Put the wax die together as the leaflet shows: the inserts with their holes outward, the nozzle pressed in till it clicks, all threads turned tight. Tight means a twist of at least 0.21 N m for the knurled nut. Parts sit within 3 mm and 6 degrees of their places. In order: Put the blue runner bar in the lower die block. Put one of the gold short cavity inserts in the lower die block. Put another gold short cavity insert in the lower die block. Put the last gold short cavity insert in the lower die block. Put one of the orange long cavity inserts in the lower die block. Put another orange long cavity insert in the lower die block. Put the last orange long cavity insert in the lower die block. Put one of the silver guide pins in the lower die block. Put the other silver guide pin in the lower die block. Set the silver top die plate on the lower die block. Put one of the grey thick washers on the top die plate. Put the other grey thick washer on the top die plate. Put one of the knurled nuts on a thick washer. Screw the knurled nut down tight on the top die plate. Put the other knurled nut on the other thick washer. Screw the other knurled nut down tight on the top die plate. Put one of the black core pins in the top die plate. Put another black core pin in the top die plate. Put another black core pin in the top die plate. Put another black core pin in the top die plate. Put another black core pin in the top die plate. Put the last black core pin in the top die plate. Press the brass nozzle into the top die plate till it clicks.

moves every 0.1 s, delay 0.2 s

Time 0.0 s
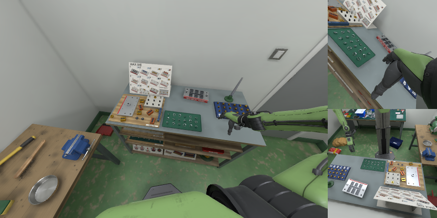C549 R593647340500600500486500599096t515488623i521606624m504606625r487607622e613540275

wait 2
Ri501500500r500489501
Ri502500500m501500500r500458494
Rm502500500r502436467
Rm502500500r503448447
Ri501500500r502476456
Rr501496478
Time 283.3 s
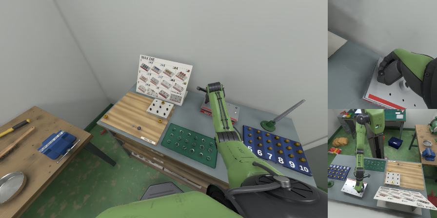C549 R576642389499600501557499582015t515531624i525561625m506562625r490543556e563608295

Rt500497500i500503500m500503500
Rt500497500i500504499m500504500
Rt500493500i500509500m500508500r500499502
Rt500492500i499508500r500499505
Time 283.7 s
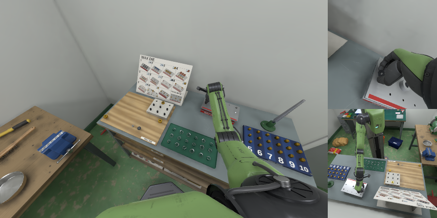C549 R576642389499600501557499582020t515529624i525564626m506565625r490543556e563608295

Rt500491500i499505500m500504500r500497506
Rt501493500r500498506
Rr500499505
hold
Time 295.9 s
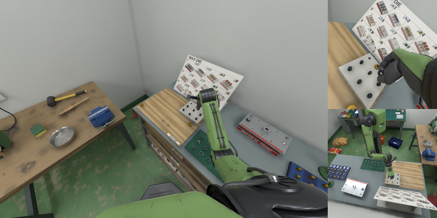C549 R554633367501600500541500591016t515531625i524563625m507562624r490543556e561620279

B500500417
B500500419
B500500424
B500500430
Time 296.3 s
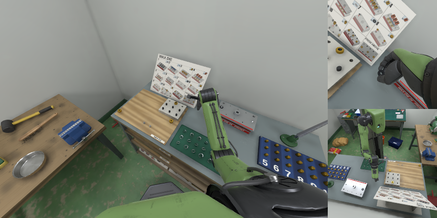C549 R554633367501600500541500591016t515531625i524563625m507562624r490543556e560620279

B500500438
B500500447
R499500500 B500500458
B500500469
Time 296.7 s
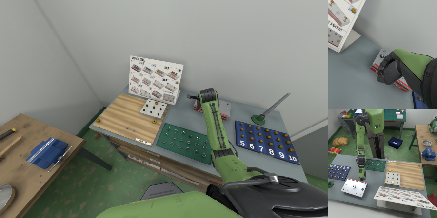C549 R554633367501600500541500591016t515531625i524563625m507562624r490543556e560620280

B500500481
R499500501
R499500501500499500500
hold
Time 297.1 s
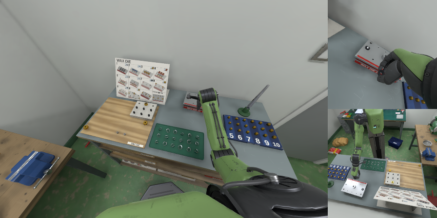C549 R554633367501600500541500591016t515531625i524563625m507562624r490543556e558620281

hold
R500500499500500500500
Rt502511497m499497500
hold
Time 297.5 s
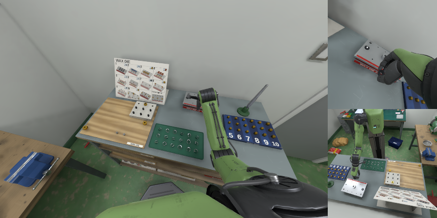C549 R554633367501600500541500591016t515531625i524563625m507562624r490543556e558620281

hold
R507500504500503500500
R516499508500506500500
R525499512500508499500
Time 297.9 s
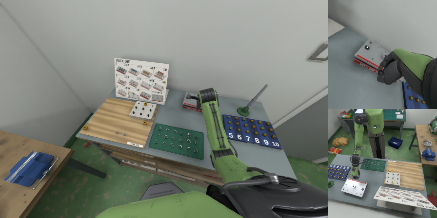C549 R555633367501600500542500591016t516532625i524563625m506562626r490543556e559620281

R531499515500510499500
R537499518500512499500
R541499519500513500500
R542499519500513500500
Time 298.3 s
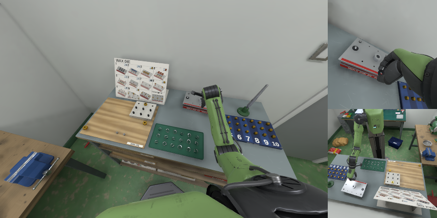C549 R567633373501600500554500584015t516532625i524563625m506563626r490543556e564615285

R541499517500511500500
R536499515501509499500t500509497m501496498
R530499511501507499500
R523498508501505499500
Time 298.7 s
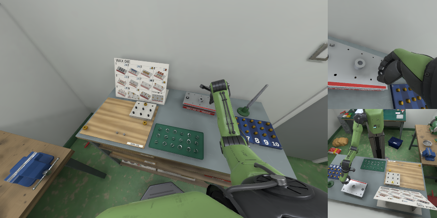C549 R583633380501600499567500575015t516532625i524563625m506563626r490543556e569608291

R516499505501504500500
R508499502
R503500500
hold
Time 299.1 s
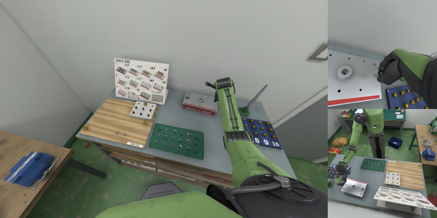C549 R590633383501600500571499570016t515532624i524563625m507562625r490543556e571605294

hold
R499509501501499500500
R498518502502498500500
R498519501
R499512501501499500500
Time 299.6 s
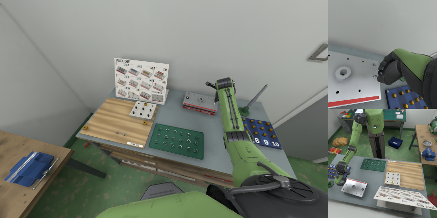C549 R590635383501600501570498571016t515532624i524563625m507562625r490543556e571606292

R499506500
hold
hold
hold
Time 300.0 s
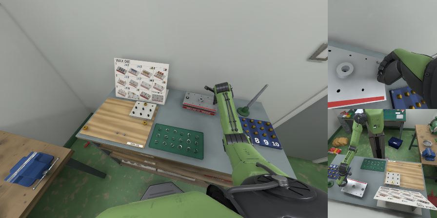C549 R589640383501600502569498572016t515532624i524563625m507562625r490543556e570607291

R500500500500499500500
R499501500500498499500
R499502500
R499502500
R500502500
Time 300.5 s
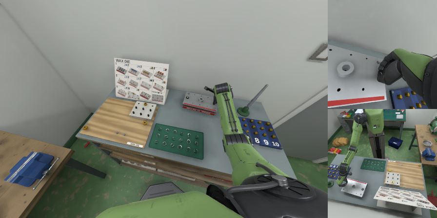C549 R589640383502600502568497573016t515532624i524563625m507562625r490543556e570608291

R500503500
R500503500500499500500
R500504500
hold
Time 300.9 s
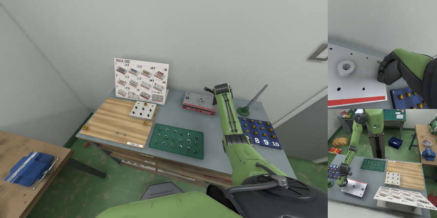C549 R589641383502600502568497574016t515532624i524563625m507562625r490543556e570608291

hold
R500502500t501507499i499495499m500497499
Rt500502500i500498500m500499500
Rt500499500i500501500m500501500
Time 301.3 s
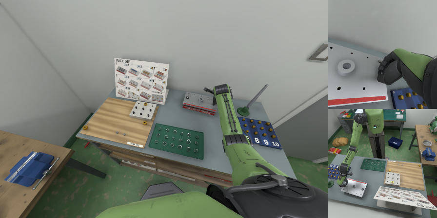C549 R589642384502600502567497574016t515532624i524563625m507563625r490543556e570608291

Rt500497500i500502500m500502500
Rt500496500i500503500m500503500
Rt500495500i500504500m500504500
Rt500491500i500506499m500507499r500498504
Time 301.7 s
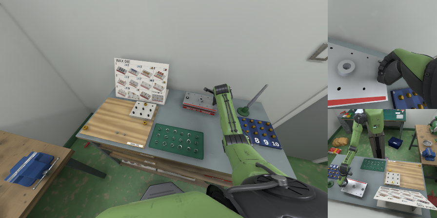C549 R589642384502600502567497574019t515531624i525565626m507565626r490543556e570608291

Rt501489501i499504500m500505500r500499505
Rt501490501i499503500m500503500r500499506
Rt501491500r500499506
Rt500493500r500499505
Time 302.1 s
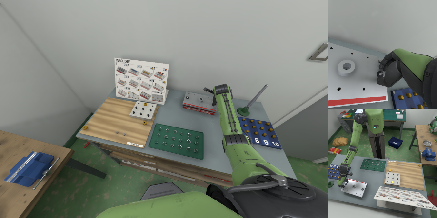C549 R589642384502600502567497574032t515524624i524571626m507571625r490542560e570608291

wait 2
Rt500498501
hold
R500500499t500499501r500499501
R500495499
R499488499t499500501
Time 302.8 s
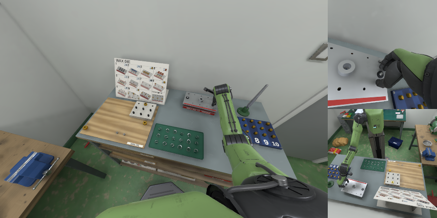C549 R589641384502600502567497574036t515520624i524571626m507571625r490541565e570608291

R496481495500501500500t500502500
R490478489499502500500t500503500
R480484479498501501500t500503499
R473492472498499501500
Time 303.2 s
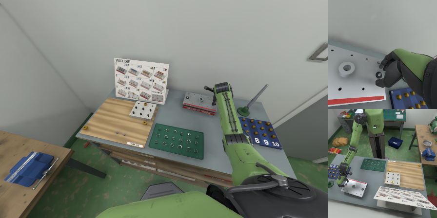C549 R588636382502600502568497573036t515520625i524571626m507571625r490540566e570608291

R472498471498497501500
R476498475499496500500
R482499482
R488500487500497500500
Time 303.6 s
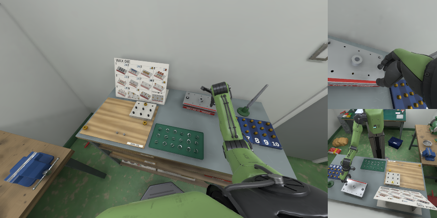C549 R578633372502600500567499574033t515523624i524571626m507571625r490540566e570613284

R493500494
hold
hold
hold
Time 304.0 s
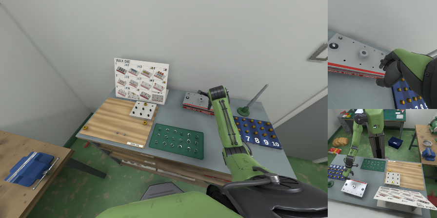C549 R574633367502600500564499577033t515523624i524571626m507571625r490540566e570615281

hold
B500500504
B500500511
B500500521
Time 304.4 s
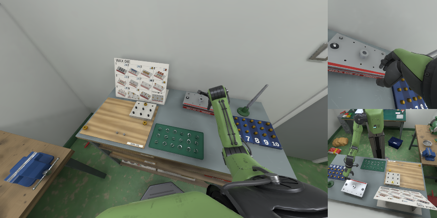C549 R573633367502600500564499577033t515523624i524571626m507571625r490540566e570615282

R499500500 B500500530
B500500538
R499500500 B500500546
B500500553
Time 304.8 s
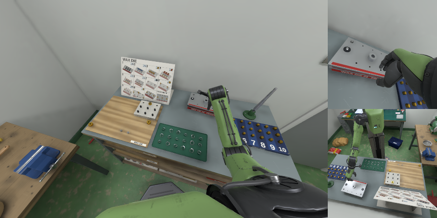C549 R573633367502600500564499577033t515523624i524571626m507571625r490540566e569615281

B500500560
R499500501 B500500566
B500500572
B500500576
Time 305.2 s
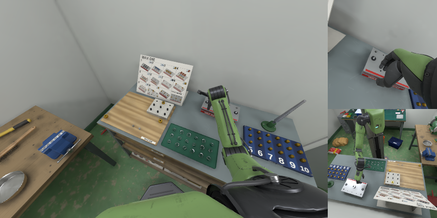C549 R573633368502600500564499577033t515523624i524571626m507571625r490540566e569615282

B500500580
B500500584
R499500500 B500500587
B500500588
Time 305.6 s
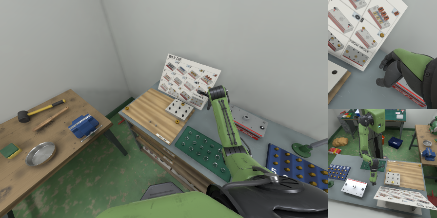C549 R573633368501600500564499577033t515523624i524571626m507571625r490540566e569615282

B500500589
B500500589
B500500588
B500500586
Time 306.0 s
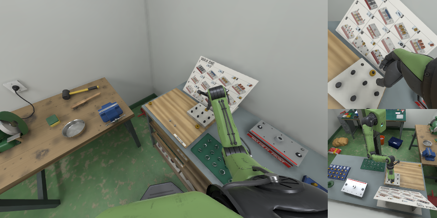C549 R573633368501600500564499577033t515523624i524571626m507571625r490540566e569615282

B500500582
B500500579
R499499499500500500500 B500500575
B500500569
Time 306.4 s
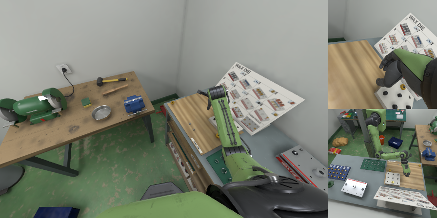C549 R573633368501600500564499577033t515523624i524571626m507571625r490540566e569615282

R500500500 B500500563
B500500556
B500500549
B500500541
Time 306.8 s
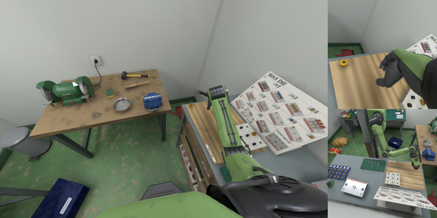C549 R573633368501600500564499577033t515523624i524571626m507571625r490540566e569615282

B500500534
R500500499 B500500526
B500500517
R501500499
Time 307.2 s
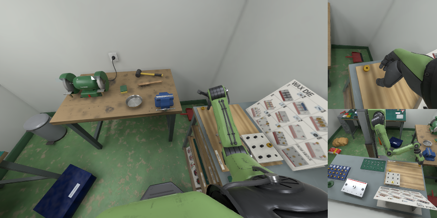C549 R573633368502600500564499577033t515523624i524571626m507571625r490540566e569615282

R501499500500500500500
hold
R500500500
hold
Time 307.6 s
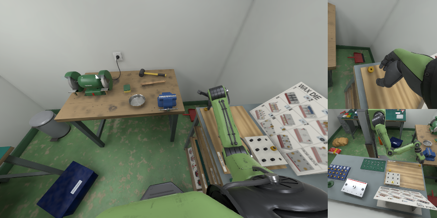C549 R573633367502600500564499577033t515523624i524571626m507571625r490540566e569615282

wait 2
R502500506t500498500i500502500m500502500
R503500513500500501500
R505500519
R505500520
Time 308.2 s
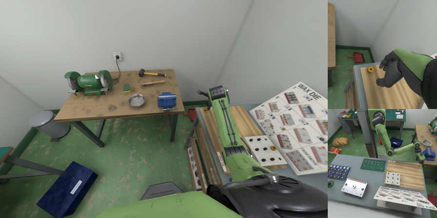C549 R574633369502600500564499577035t515522624i524572626m507572625r490540566e569614284

R505499516500498500500
R503499511
R502499506
R501500502500499500500
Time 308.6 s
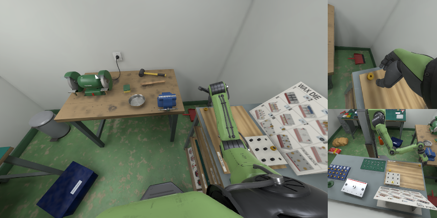C549 R576633376501600500563500578037t515521624i524573626m507573625r490540566e567611288

R500500500
hold
R500501500
R499509501500499500500
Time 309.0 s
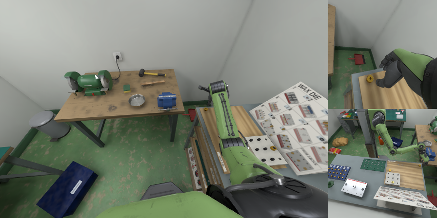C549 R576633377501600500562500578037t515521624i524573626m507573625r490540566e567611289

R497519502500498501500
R496528502500497501500
R497529502501497501500
R498524501
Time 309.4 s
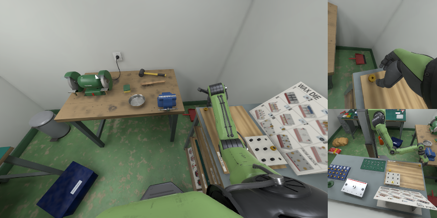C549 R575639378501600500561500580037t515521624i524573626m507573625r490540566e566613287

R499517500500498500500
R499508500
hold
hold
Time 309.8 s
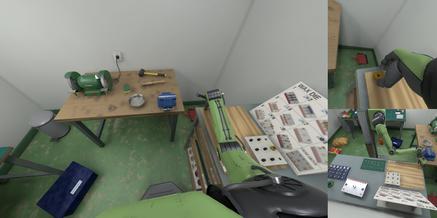C549 R575647378500600500558500581037t515521624i524573626m507573625r490540566e565614285

R499505500
R499510500500499500500
R499513500500498500500
R499510500
R499506500
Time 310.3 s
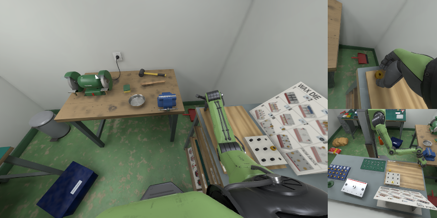C549 R575649378500600500557500582037t515521624i524573626m507573625r490540566e565615285

hold
R500500500
hold
Rt500504500i500495500m500496500
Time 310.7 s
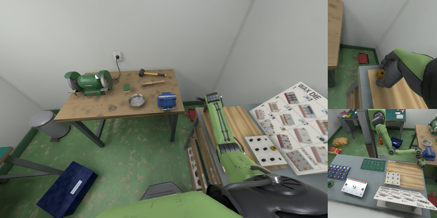C549 R574652378500600500557500582037t515521624i524573626m507573625r490540566e564615284

Rt500505500m500495500
Ri500494500m500495500
Rt500504500i500494500m500495500
Rt500503500i500494500m500495500
Rt500503500i500494500m500495500
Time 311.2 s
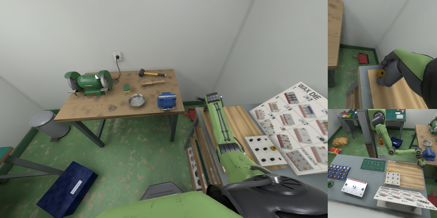C549 R574652378500600500557500582026t515526624i524566626m507568625r490540566e564615284

Rt500499500i500499500m500494500
Rt501506499i499497499m500498499r500500499
Rt501514497i499494498m499496498r500500497
Rt501517496i499493498m499496497
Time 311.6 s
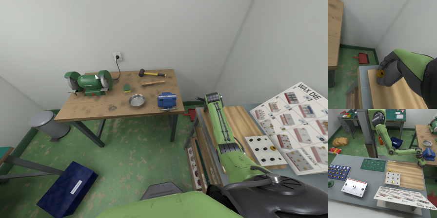C549 R574652378500600500557500582023t515525625i524563626m507563626r490540566e564615284

Rt501513497i499494498r500500497
Rt501513497i499492498m500494498r500500497
Rr500500497
Rt502514496r500500497
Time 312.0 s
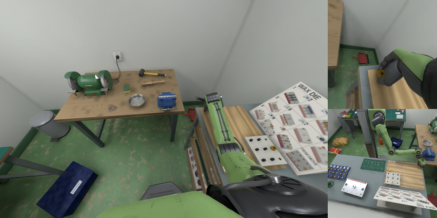C549 R574652378500600500557500582021t515527624i524563626m506564625r490540562e564615284

Rr500500497
R500499500t502515496m500493498
R500493500500501500500m500493497r500501498
R500485500500502500500i499491497r500501498
